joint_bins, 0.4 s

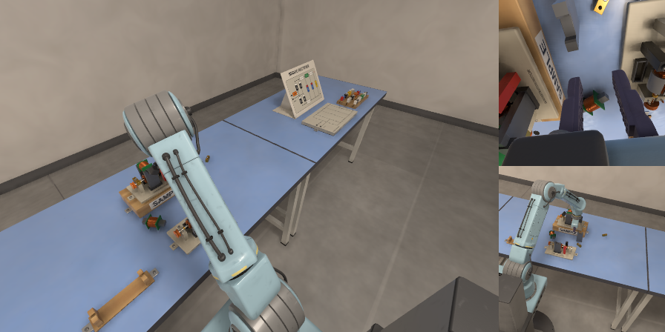R joints 4 40 -21 93 1 59 37, 585 -168 891, 0 0 -100, -100 -10 0, 30. Torso joints 461. Base. Camera -4 121 1458, 50 -57 -65, -75 -66 0

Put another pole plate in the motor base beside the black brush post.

130 138 129 115 127 132 127 105 128 128 128 128
